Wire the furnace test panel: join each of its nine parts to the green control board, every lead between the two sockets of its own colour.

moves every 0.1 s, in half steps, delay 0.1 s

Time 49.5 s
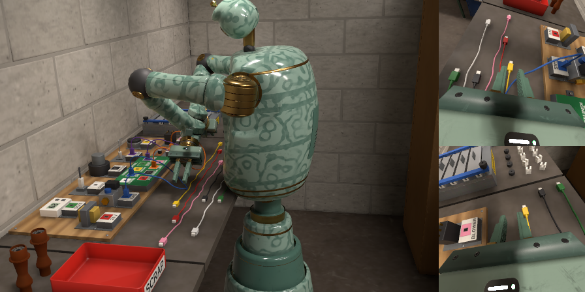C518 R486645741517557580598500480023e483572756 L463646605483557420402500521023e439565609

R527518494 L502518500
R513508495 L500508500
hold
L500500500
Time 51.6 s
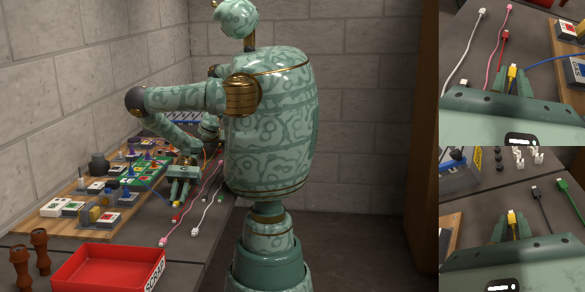C518 R493656751517556581598500480023e495581763 L461656595482557420402499521023e436573601

hold
hold
R500502498498500500477 L500508498502500498477
hold
hold
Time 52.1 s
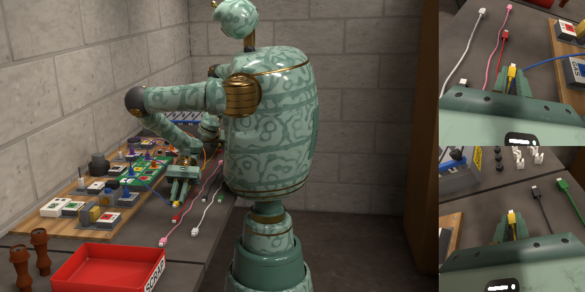C518 R493656751516557581598500480015e495581763 L460656595482556419402499521015e436573601

hold
R487494498 L504500499
R467478498 L504484501
R442452497496500501500 L505458507504498497500
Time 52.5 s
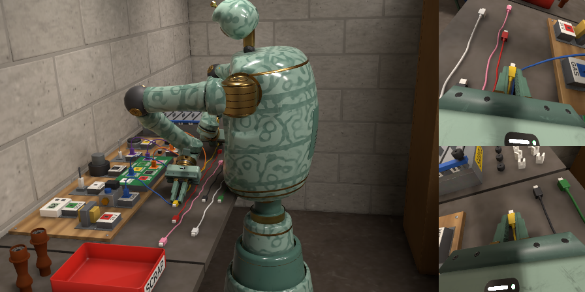C518 R491655751516557581598500480015e494581763 L461656595482557420402500521015e436573601

R420426498494500501500 L505428515506500499500
R411416495484500503500 L497416525516500497500e496420468
R413416493469500506500 L480416535531500494500
R429426490457500511500e566482534 L466424542543500491500
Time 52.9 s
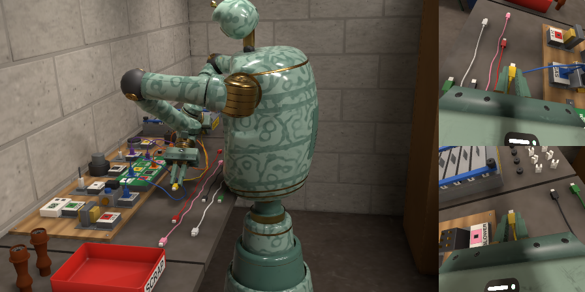C518 R471637749515568572598499480015e497567766 L459638600485568429402500521015e435555593

R452438485451500512500 L455432550549500488500
R474454485449500512500 L458446557549500488500
R488468482449500512500 L470462563549500490500
R486482482449500512500 L473476567551500492500
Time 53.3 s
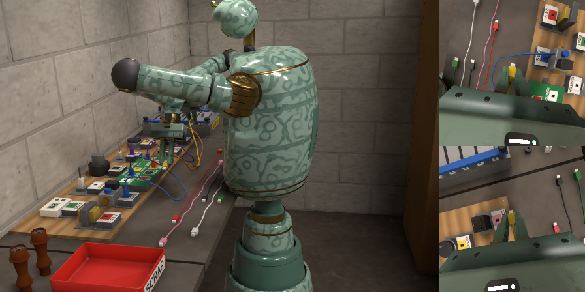C518 R464626746509591541598500479015e513567772 L451627613492591459402501521015e435550571

R473494485449500512500 L464488573551500490500e498554431
R445500491449500512500 L450496577553500489500e499572445
R412502499451498512500 L440500577553500489500
R393502505451500512500 L436500578551500490500
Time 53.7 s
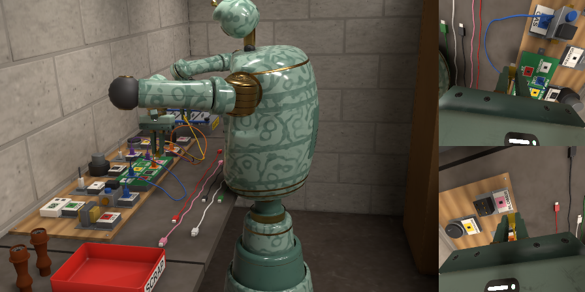C518 R453625744502600504598499480015e518569773 L441625629500600496402501520015e435563560

R389500504450500514500 L434500579551500492500
R393502503450500514500 L438502578553500491500
R398502502450500514500 L443500573553500489500
R413504501455502511500 L451502561549500490500
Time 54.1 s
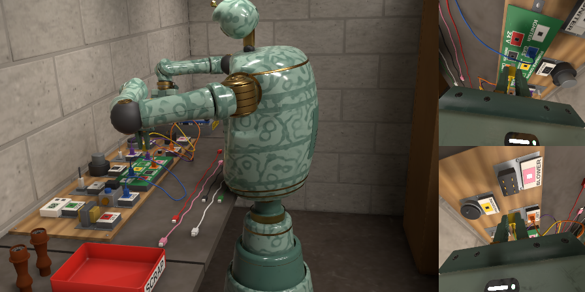C518 R429625744493593465598500481015e506573769 L428625646508594534402501521015e437578557

R431504502461502510500 L461502549544500493500
R449510500473500507500 L469512539532498496500
R457524500484500503500 L476528533518498496500
R467544500492500502500 L482550524508500498500
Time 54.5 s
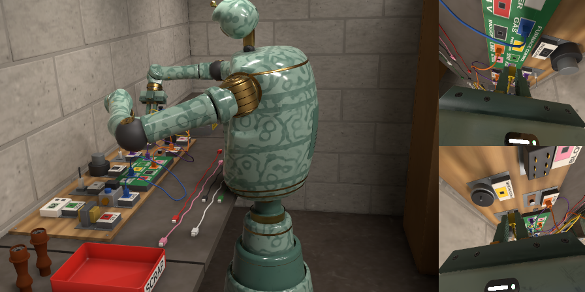C518 R416627745489583445598500480015e494578763 L420628655511583555402500520015e439588558

R482568500 L490570512504500499500
R493566497 L497566505
R500544500 L500544500
R502522500 L502522500
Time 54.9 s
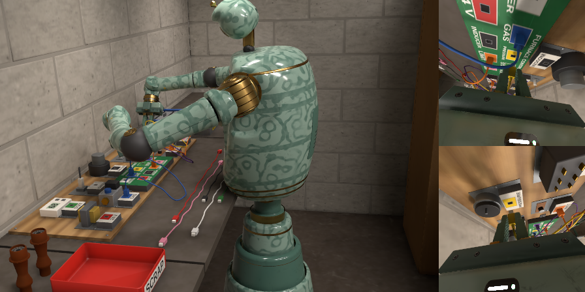C518 R413640745488582444598500480015e490584759 L418641657512582556402500520015e441596560

L502508500
R502502500 L502502500
hold
hold
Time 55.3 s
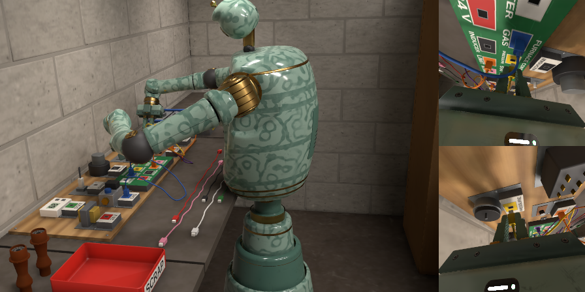C518 R413641745488582444598500480015e490585759 L419642657512582556402500520015e441597560

hold
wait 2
R502496498
hold
hold
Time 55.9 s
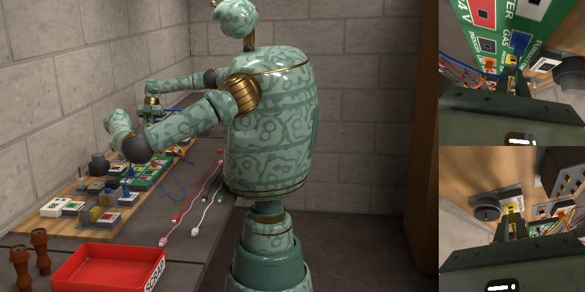C518 R413641745489582444598500480015e490585759 L419642657512582556402500520015e441597560

hold
R500510498 L502510502
R497518495 L503518504
R497514495 L501516504
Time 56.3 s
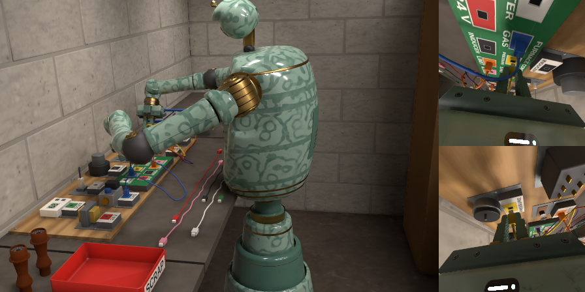C518 R413643744489582444598500480015e489586758 L419644657512582556402500520015e441598560

R499508496 L500508502
R501506494 L503506505
R500506490 L504506509
R499506496 L501506506
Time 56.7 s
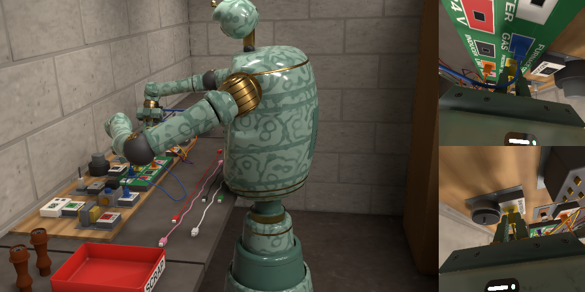C518 R413645742488582444598500480015e489587758 L419645658511582556402500520015e441599561

R501506504 L500508502
R501512506 L500514502
R501522504 L501522504
R501532504 L501530504
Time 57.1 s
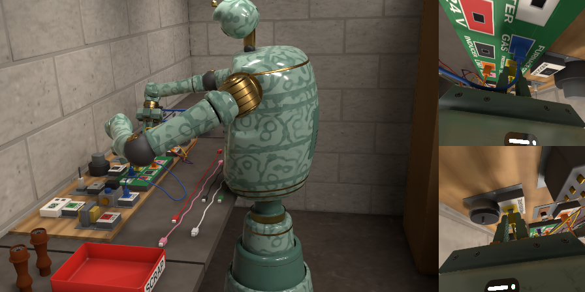C518 R413645742488581443598501480015e489587757 L419646658511581557402500520015e442600561

R501542504 L501536504
L501536504
L501526504
R501528504507500494500e501498504 L501514504
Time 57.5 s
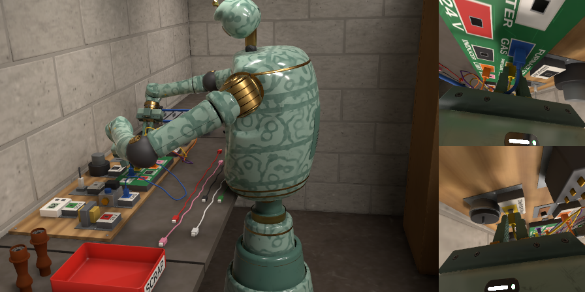C518 R413645742487580441598502480015e488588756 L419647658511581558402499519015e442601561

R501514504 L501500504
R501512504 L501498504
hold
hold
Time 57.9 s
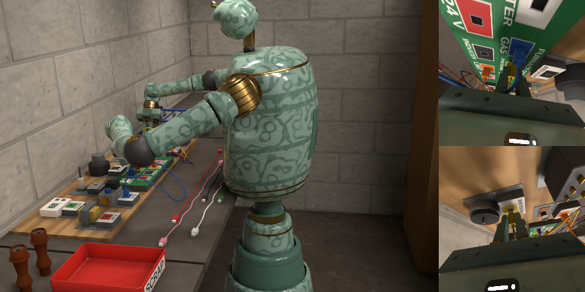C518 R413645742488581443598500480015e489587758 L419647658511582556402500520015e442600561

hold
hold
R501498504
R501486506
R501478506
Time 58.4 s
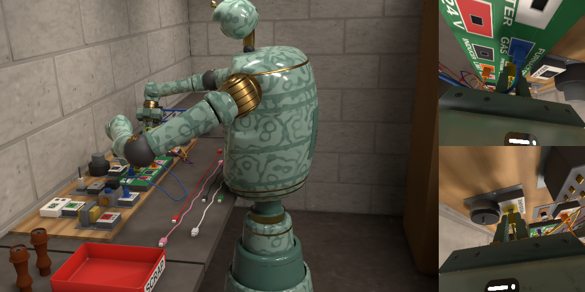C518 R413644743489582444598500480015e489586758 L419647658512582556402500520015e442600561

R504480507
R503488505
hold
hold
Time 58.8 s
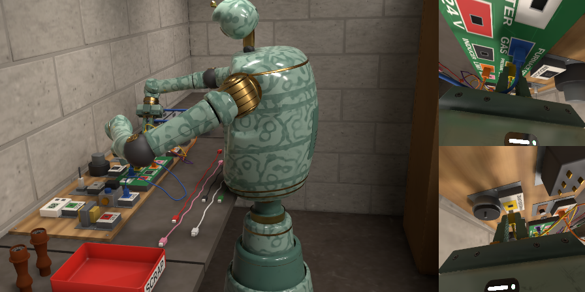C518 R413641744489582444598500480015e490584759 L419647658512582556402500520015e442600561

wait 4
R500502500
hold
hold
R502500502
hold
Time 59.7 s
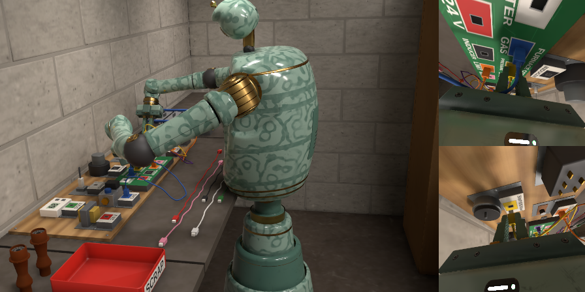C518 R413641744489582444598500480015e490585759 L419647658512582556402500520015e442600561

hold
R502510502
R503518504
R500514502
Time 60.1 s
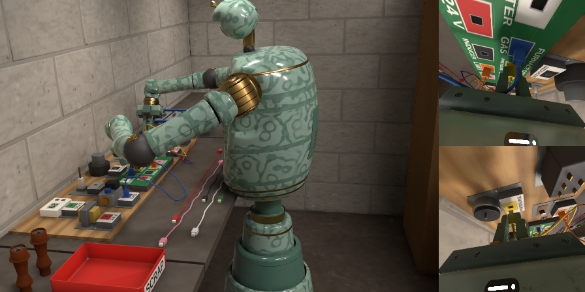C518 R413643744489582444598500480015e489586758 L419647658512582556402500520015e442600561

R500508500
R501506494
R500506490
R499506496
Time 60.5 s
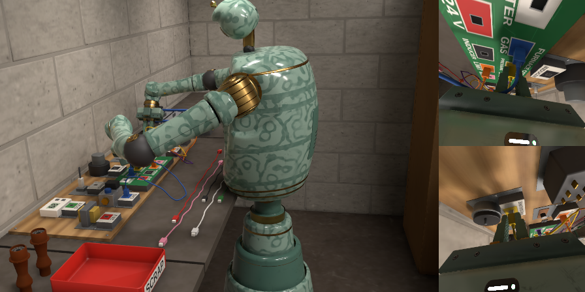C518 R413645743489582444598500480015e489586758 L419647658512582556402500520015e442600561

R503508504
R503512504
R502518502
R502526502
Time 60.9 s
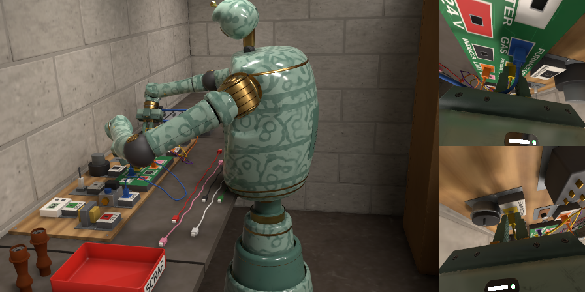C518 R413646743488581443598500480015e489587757 L419647658512582556402500520015e442600561

R502532502
R502526502
R502524502
R502510502
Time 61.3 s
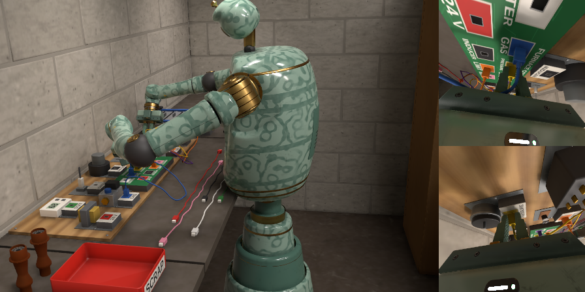C518 R413647743488581443598501480015e488588757 L419647658511582556402500520015e442600562

R502498502
R502494502
hold
hold
